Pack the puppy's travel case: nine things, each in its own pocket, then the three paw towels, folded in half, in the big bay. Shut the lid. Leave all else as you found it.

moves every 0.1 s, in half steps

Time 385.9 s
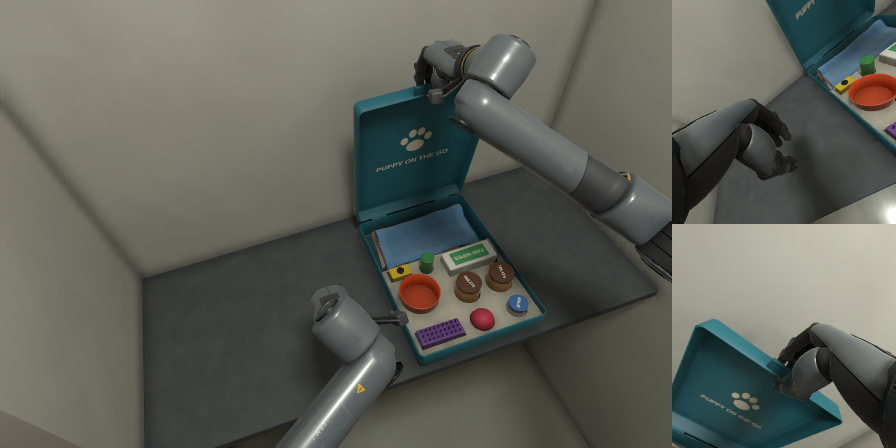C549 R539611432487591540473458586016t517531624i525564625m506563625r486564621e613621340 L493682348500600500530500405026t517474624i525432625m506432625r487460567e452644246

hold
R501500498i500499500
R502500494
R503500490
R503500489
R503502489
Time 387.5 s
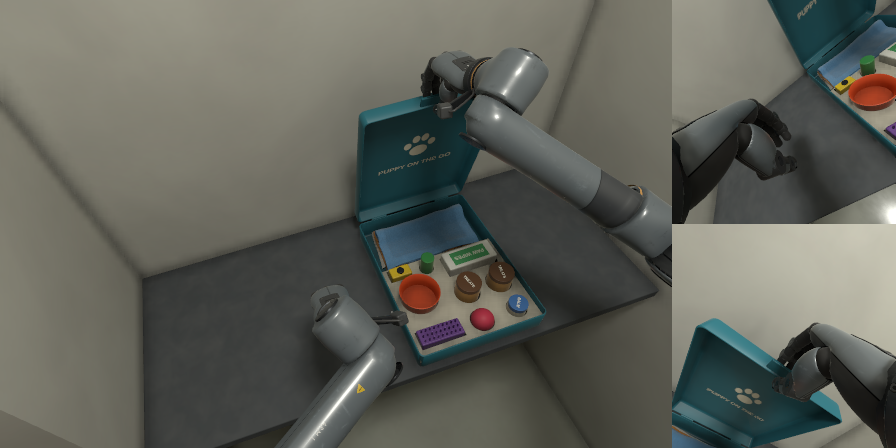C549 R541612424487591540473458587016t517531624i525563625m506563625r486564621e617626337 L493682348500600500530500405026t517474624i525432625m506432625r487460567e452644246

R503502489
R503500489
R503502489
R503502489
R503502490
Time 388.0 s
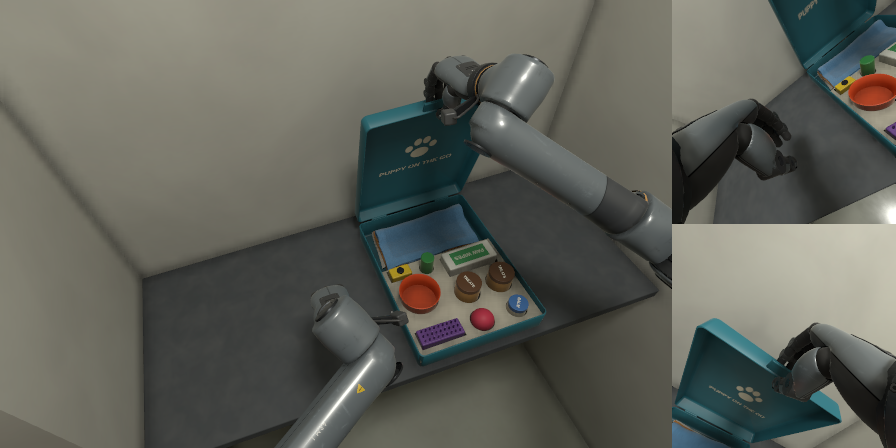C549 R542613421487591540473457586016t517531624i525563625m506563625r486564621e619627336 L493682348500600500530500405026t517474624i525432625m506432625r487460567e452644246

R503502490
R503502489
R503502489
R503502490
R503502490
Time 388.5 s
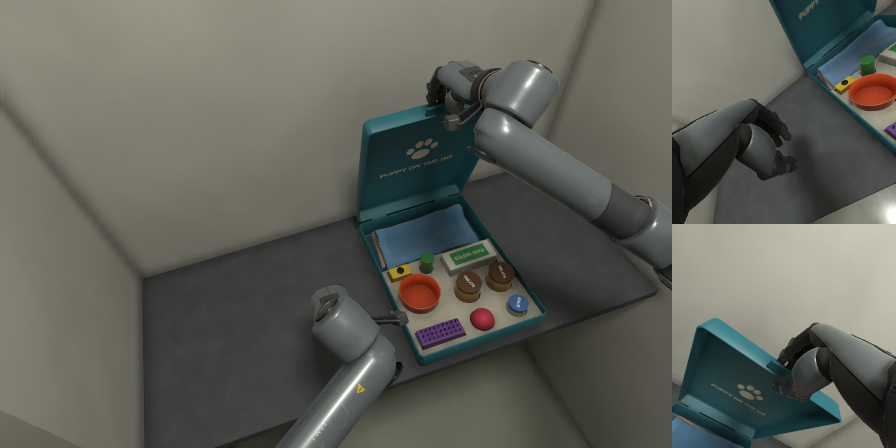C549 R543614418487591541473457586016t517531624i525563625m506563625r486564621e620629335 L493682348500600500530500405026t517474624i525432625m506432625r487460567e452644246

R503502489
R503504489
R503504489
R503502489
R503502490
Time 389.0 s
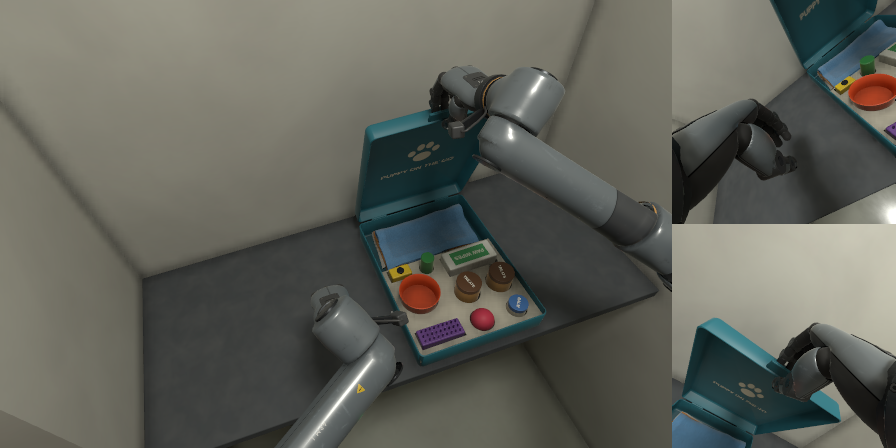C549 R544614415487591541473457587016t517531624i525563625m506563625r486564621e622630334 L493682348500600500530500405026t517474624i525432625m506432625r487460567e452644246

R503504490
R503504489
R503504489
R503502490
R503502490
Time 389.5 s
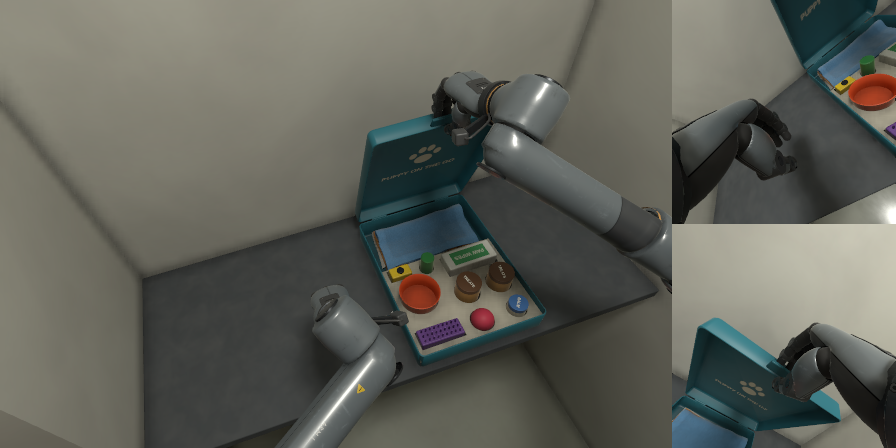C549 R545615412487590541473457586016t517531624i525563625m506563625r486564621e623632333 L493682348500600500530500405026t517474624i525432625m506432625r487460567e452644246

R503504490
R503504489
R503504489
R503504490
R503504490
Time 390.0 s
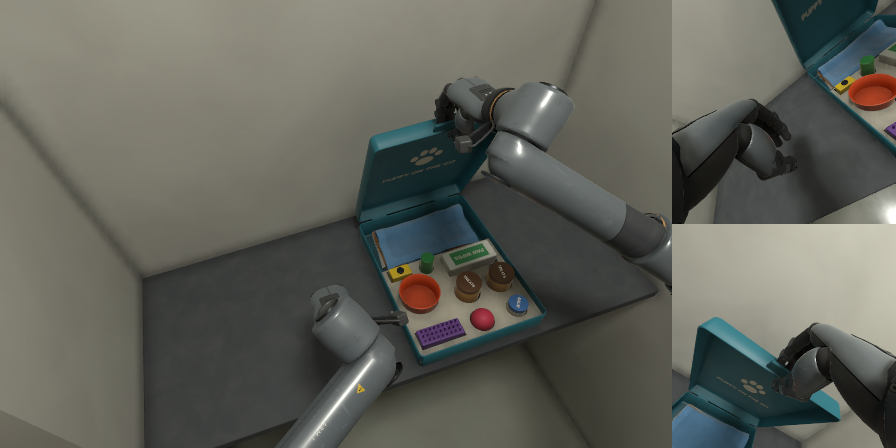C549 R546616410487590541473457587016t517531624i525563625m506563625r486564621e625633332 L493682348500600500530500405026t517474624i525432625m506432625r487460567e452644246

R503504489
R503504489502500501500
R503504490
R503504490
R503504490
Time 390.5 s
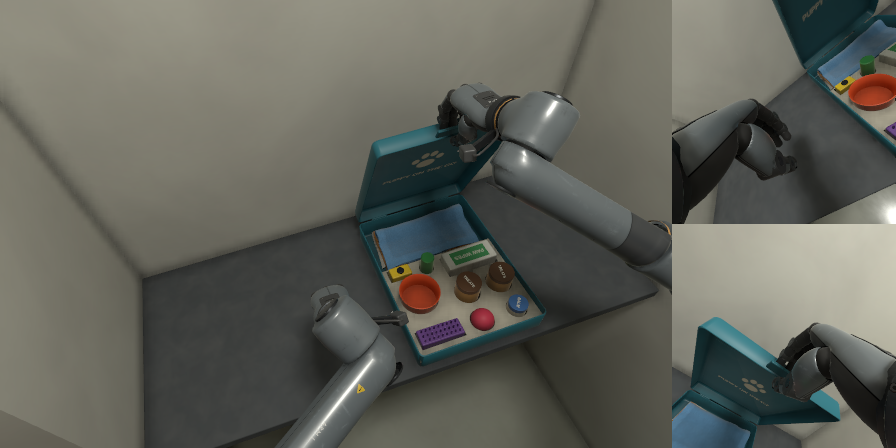C549 R546618407487590541474456586016t517531624i525563625m506563625r486564621e626635330 L493682348500600500530500405026t517474624i525432625m506432625r487460567e452644246

R503504490
R503504489502500501500
R503504489
R503506490e512500495
R503506490
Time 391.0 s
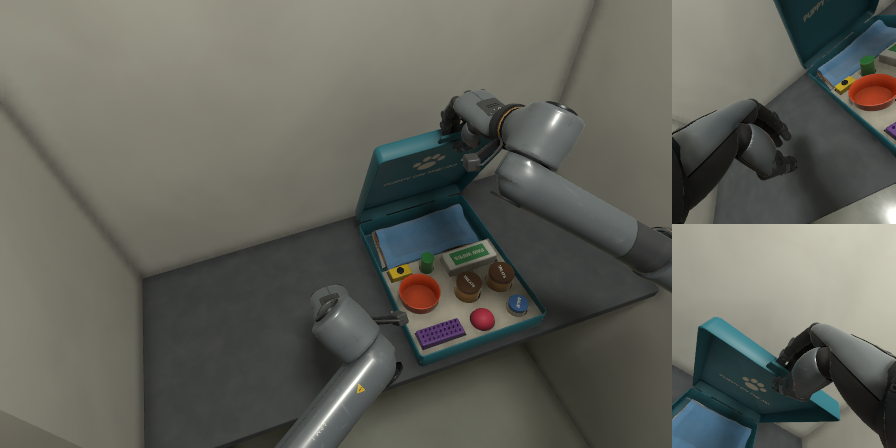C549 R547619404487590542474456586016t517531624i525563625m506563625r486564621e628636328 L493682348500600500530500405026t517474624i525432625m506432625r487460567e452644246

R503506490502500499500
R503504490
R503504490502500501500
R503504489
R503504490
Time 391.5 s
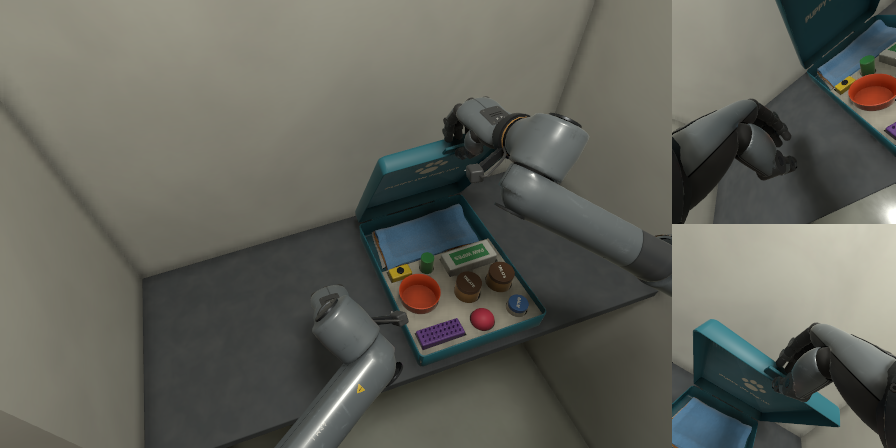C549 R548620401487589544474454585016t517531624i525563625m506563625r486564621e630637327 L493682348500600500530500405026t517474624i525432625m506432625r487460567e452644246

R503504490502500501500
R503506490
R503506490
R503506490502500501500
R503506490
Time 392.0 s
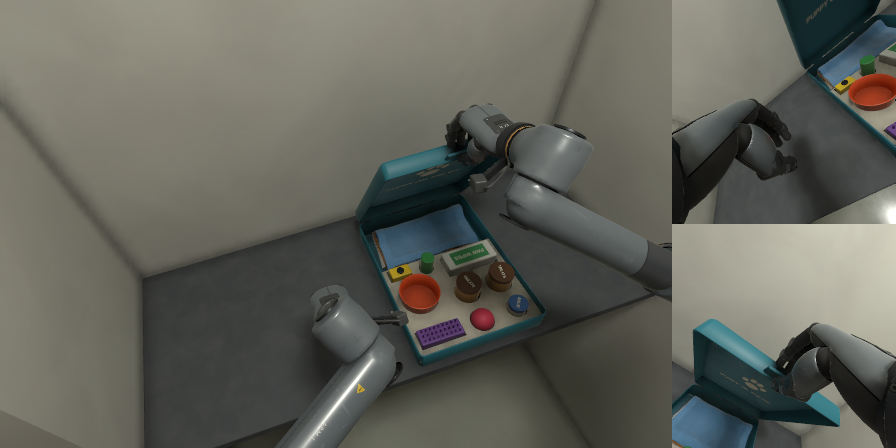C549 R549622399486588545474453584016t517531624i525563625m506563625r486564621e632639325 L493682348500600500530500405026t517474624i525432625m506432625r487460567e452644246

R503504490
R503506490
R503506490502500501500
R503506489
R503504489
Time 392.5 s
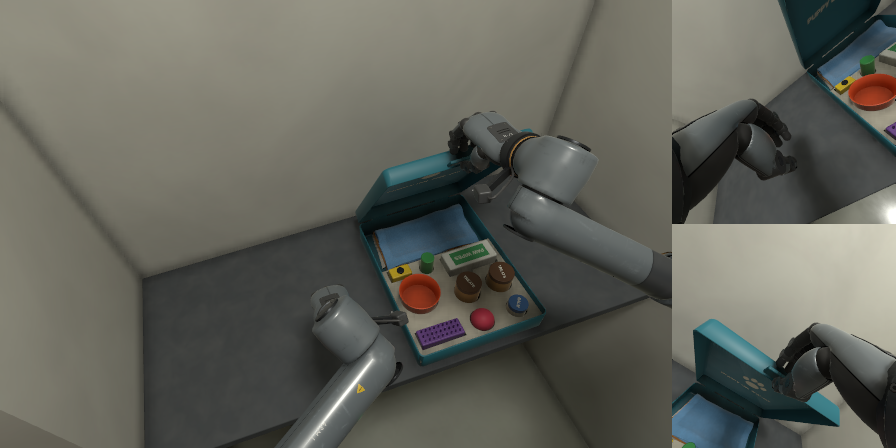C549 R550623396486587546474451583016t517530624i525563625m506563625r486564621e634641322 L493682348500600500530500405026t517474624i525432625m506432625r487460567e452644246

R503506490502500501500
R502506492
R502506492
R502504492502500501500
R502504492
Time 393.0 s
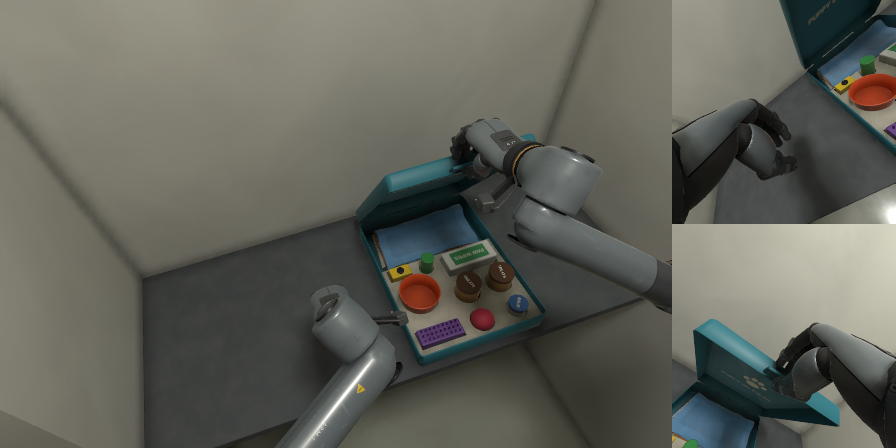C549 R550624394485587548474450583016t517530624i525563625m506563625r486564621e635642320 L493682348500600500530500405026t517474624i525432625m506432625r487460567e452644246

hold
hold
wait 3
R502506494502500501500t500498500i500502500m500502500r500502500
R504510487504498501500t500497500i500503500m500503500
R506512485506498502500t500496500i500504500m500504500r500504500
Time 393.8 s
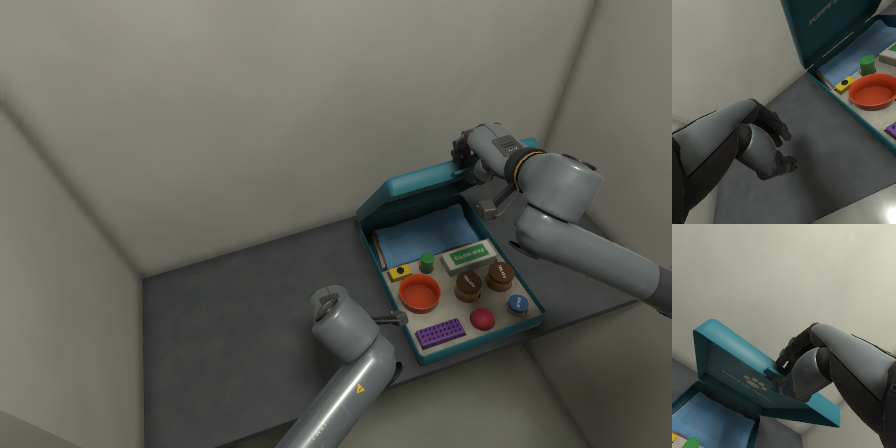C549 R551626393485586549474449582018t517529624i525564625m506564625r486565621e637643318 L493682348500600500530500405026t517474624i525432625m506432625r487460567e452644246

R506510487505500504500i500502500m500502500r500502500
R503512489505500504500t500496500i500504500m500504500r500504500
R502510488506500502500t500498500i500502500m500502500r500502500
R503512489504500501500t500496500i500505500m500505500r500504500
R503510489506500502500t500498500i500502500m500502500r500502500
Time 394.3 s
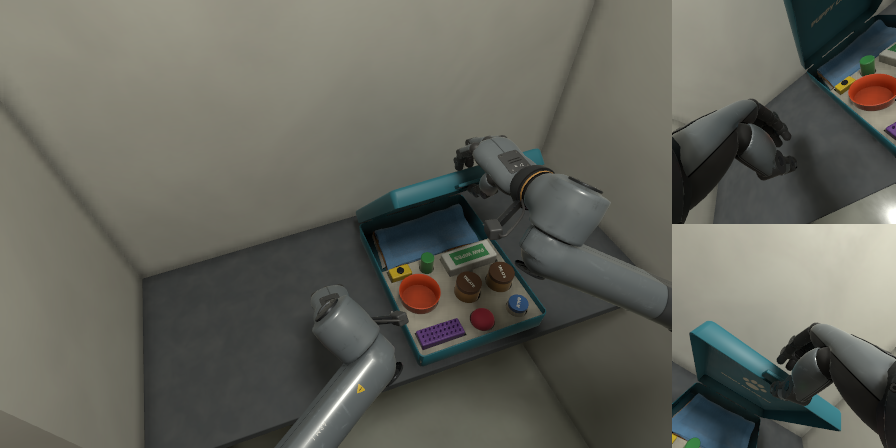C549 R552629389483583553475444579030t516523624i526569625m506569625r485569621e640646313 L493682348500600500530500405026t517474624i525432625m506432625r487460567e452644246

R503510489506500502500t501495500i500505500m500505500r500505500
R503512489506500502500t501497500i500502500m500502500r500502500
R503512490506500502500t501493500i500505500m500505500r500505500
R503510490504500501500t500497500i500502500m500502500r500502500
R503510490504500501500t500493499i501505500m500505500r499506500
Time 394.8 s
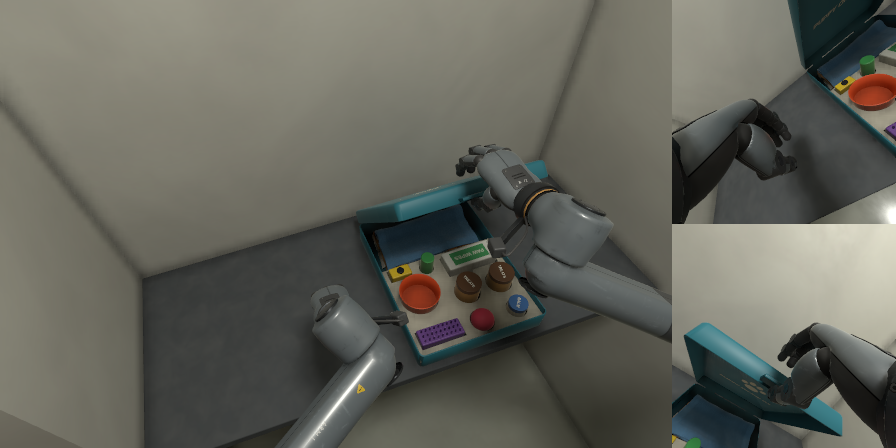C549 R553631386481580557476440576043t517516624i526575625m506575625r485575621e642649308 L493682348500600500530500405026t517474624i525432625m506432625r487460567e452644246

R503510489506500502500t500497499i500502500m500502500r500502500
R503510489506500502500t500494499i501505500m500505500r500505500e513502485
R503510489504500501500t500497500i500503500m500503500
R503510489504500501500t500495500i500505500m500505500r500505500
R503510489506500502500t500498500m500503500
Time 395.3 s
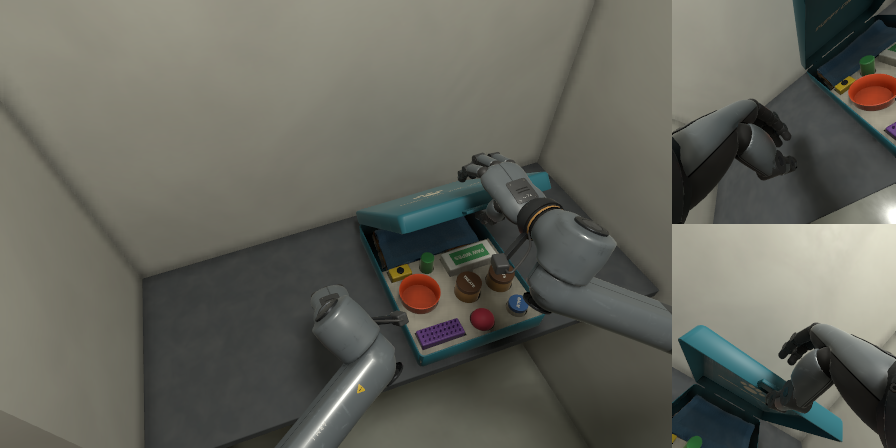C549 R554634383481577561477436573056t517508623i527580625m506581625r484581621e645650304 L493682348500600500530500405026t517474624i525432625m506432625r487460567e452644246

R503512489506500502500t500497500i500504500m500504500r500504500
R503512489504500501500i500503500m500503500
R504512487504500501500
R505516485t500501501
R505522483502500501500t499502501
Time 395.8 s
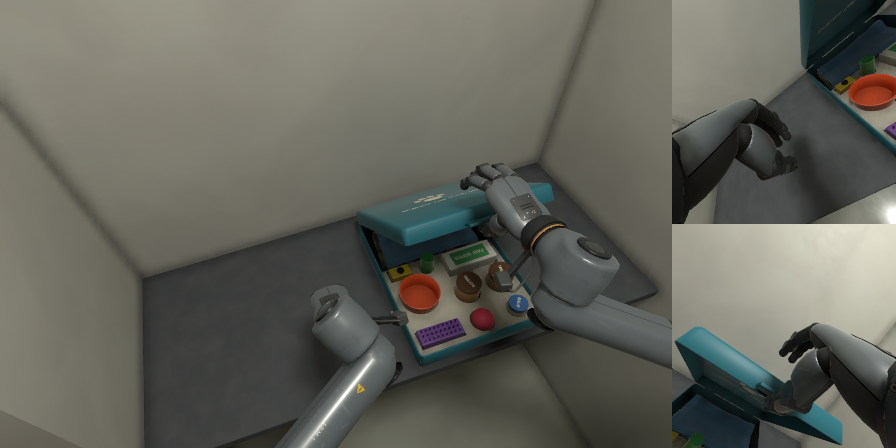C549 R555638380480574564478433570064t517504623i527585625m506585625r484585621e648652298 L493682348500600500530500405026t517474624i525432625m506432625r487460567e452644246

R506526479504500501500t499503501
R507530475504500501500t500504500
R507532475t500504500
R507534475502500501500t500504500e517502465
R507536475504500501500e517500465
